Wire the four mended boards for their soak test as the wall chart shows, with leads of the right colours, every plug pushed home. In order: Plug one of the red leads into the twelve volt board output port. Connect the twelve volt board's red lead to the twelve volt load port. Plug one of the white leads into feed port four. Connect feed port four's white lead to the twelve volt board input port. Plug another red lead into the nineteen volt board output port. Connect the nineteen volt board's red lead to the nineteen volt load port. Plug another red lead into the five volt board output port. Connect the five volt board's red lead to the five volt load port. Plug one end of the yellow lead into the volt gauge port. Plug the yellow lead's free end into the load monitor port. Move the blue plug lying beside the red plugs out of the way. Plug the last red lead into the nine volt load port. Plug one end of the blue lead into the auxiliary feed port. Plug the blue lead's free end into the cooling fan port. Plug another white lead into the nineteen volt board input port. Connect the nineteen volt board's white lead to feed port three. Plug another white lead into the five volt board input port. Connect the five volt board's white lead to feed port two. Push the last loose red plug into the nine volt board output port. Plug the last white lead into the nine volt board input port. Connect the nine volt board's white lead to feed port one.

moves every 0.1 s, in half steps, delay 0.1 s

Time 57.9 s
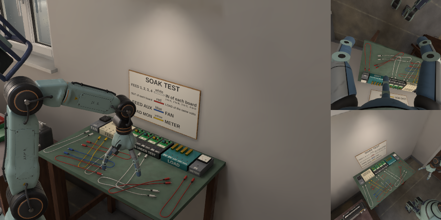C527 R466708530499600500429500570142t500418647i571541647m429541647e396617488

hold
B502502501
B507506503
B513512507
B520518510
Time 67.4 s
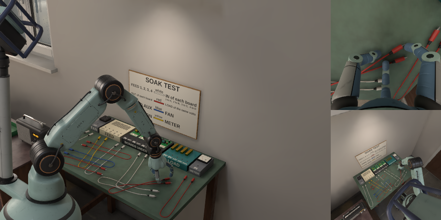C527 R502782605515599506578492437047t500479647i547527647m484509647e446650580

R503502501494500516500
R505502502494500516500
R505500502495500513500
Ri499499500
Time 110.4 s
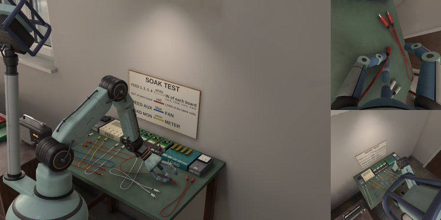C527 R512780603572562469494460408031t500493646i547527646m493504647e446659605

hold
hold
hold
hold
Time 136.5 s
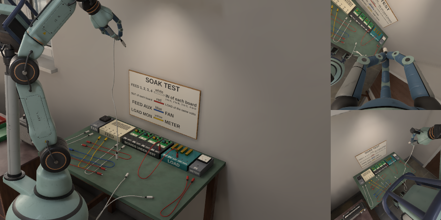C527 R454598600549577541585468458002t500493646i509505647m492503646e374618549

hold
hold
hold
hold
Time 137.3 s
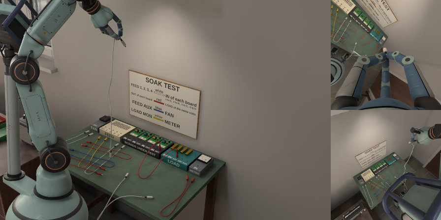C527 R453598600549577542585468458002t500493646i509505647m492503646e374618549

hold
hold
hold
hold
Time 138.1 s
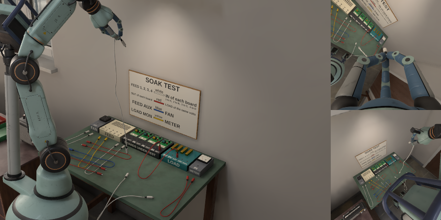C527 R453598600549577542585468458002t500493646i509505647m492503646e374618549

hold
hold
hold
hold
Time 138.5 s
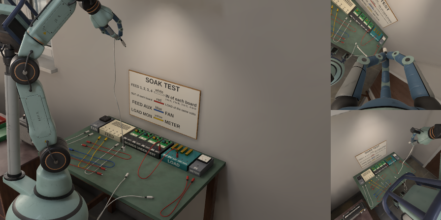C527 R453598600549577542585468458002t500493646i509505647m492503646e374618549

hold
hold
hold
hold
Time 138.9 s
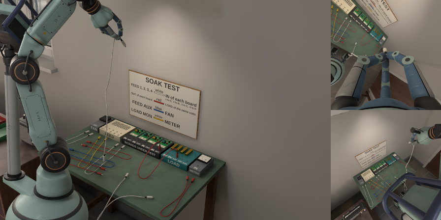C527 R453598600549577542585468458002t500493646i509505647m492503646e374618549

hold
hold
hold
hold
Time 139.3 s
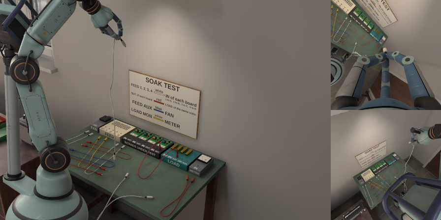C527 R453598600549577542585468458002t500493646i509505647m492503646e374618549

hold
hold
hold
hold
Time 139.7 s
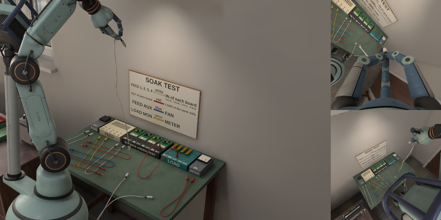C527 R453598600549577542585468458002t500493646i509505647m492503646e374618549

hold
hold
hold
hold
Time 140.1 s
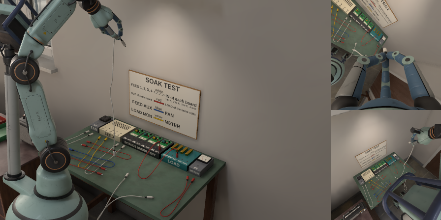C527 R453598600549577542585468458002t500493646i509505647m492503646e374618549

hold
hold
hold
hold
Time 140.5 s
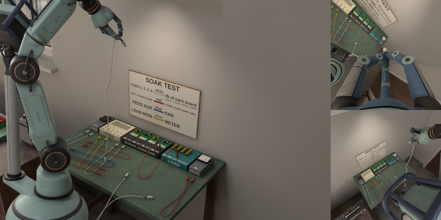C527 R453598600549577542585468458002t500493646i509505647m492503646e374618549

hold
hold
hold
hold
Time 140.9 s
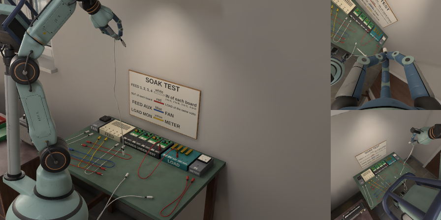C527 R453598600549577542585468458002t500493646i509505647m492503646e374618549

hold
hold
hold
hold
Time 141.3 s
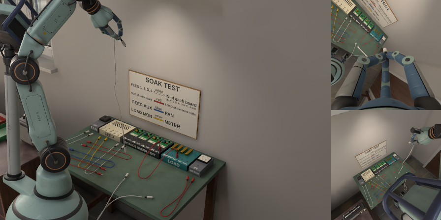C527 R453598600549577542585468458002t500493646i509505647m492503646e374618549

hold
hold
hold
hold
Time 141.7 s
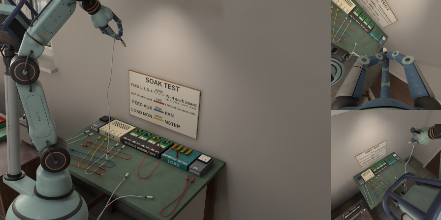C527 R453598600549577542585468458002t500493646i509505647m492503646e374618549

hold
hold
hold
hold
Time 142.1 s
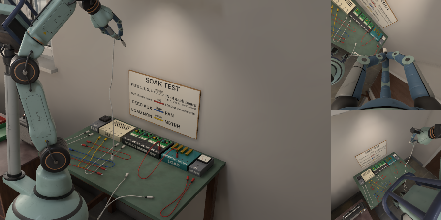C527 R453598600549577542585468458002t500493646i509505647m492503646e374618549

hold
hold
hold
hold
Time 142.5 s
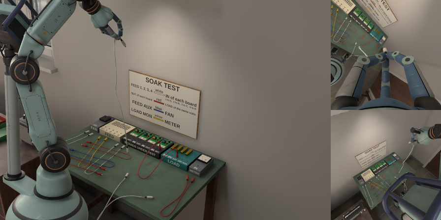C527 R453598600549577542585468458002t500493646i509505647m492503646e374618549

hold
hold
hold
hold
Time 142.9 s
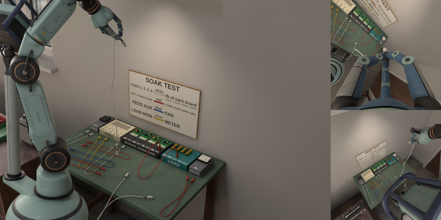C527 R453598600549577542585468458002t500493646i509505647m492503646e374618549

hold
hold
hold
hold
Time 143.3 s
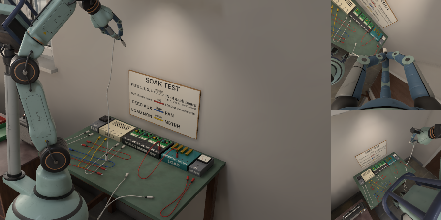C527 R453598600549577542585468458002t500493646i509505647m492503646e374618549

hold
hold
hold
hold
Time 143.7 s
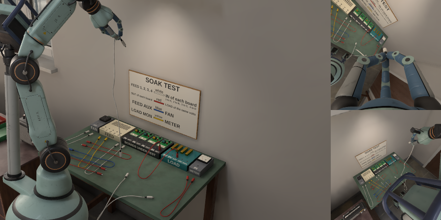C527 R453598600549577542585468458002t500493646i509505647m492503646e374618549

hold
hold
hold
hold
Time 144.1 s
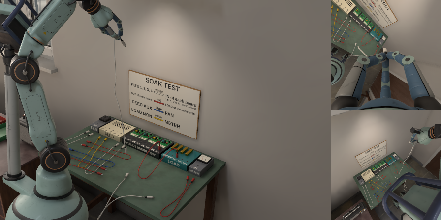C527 R453598600549577542585468458002t500493646i509505647m492503646e374618549

hold
hold
hold
hold
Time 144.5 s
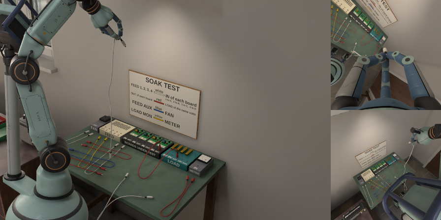C527 R453598600549577542585468458002t500493646i509505647m492503646e374618549

hold
hold
hold
hold
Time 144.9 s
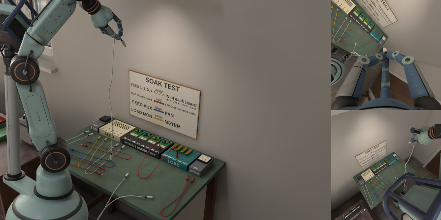C527 R453598600549577542585468458002t500493646i509505647m492503646e374618549

hold
hold
hold
hold
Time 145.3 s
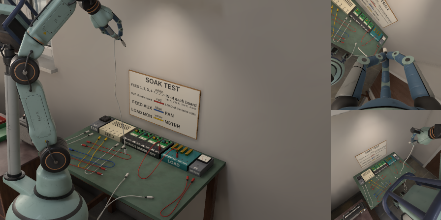C527 R453598600549577542585468458002t500493646i509505647m492503646e374618549

hold
hold
hold
hold
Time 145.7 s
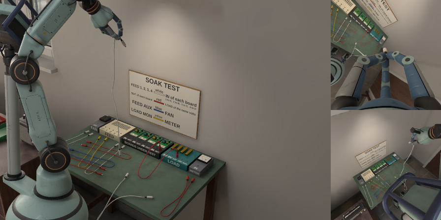C527 R453598600549577542585468458002t500493646i509505647m492503646e374618549

hold
hold
hold
hold
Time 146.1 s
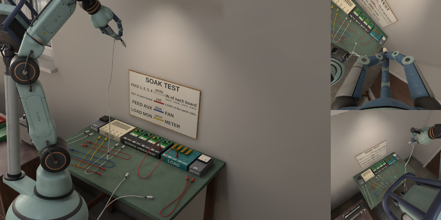C527 R453598600549577542585468458002t500493646i509505647m492503646e374618549

hold
hold
hold
hold
